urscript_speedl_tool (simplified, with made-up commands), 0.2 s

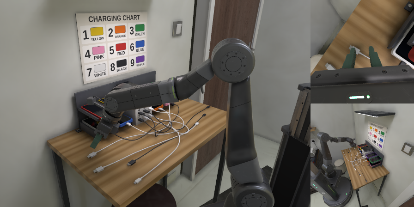R -217 486 718, -50 87 3, 6 -1 100, 31. Camera 1384, 1 41 91, 100 -2 0

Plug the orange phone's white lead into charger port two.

speedl(in_tool([0.016, -0.016, -0.001, 0.32, 0.00, -0.55]), a=5)
rq_move(183)
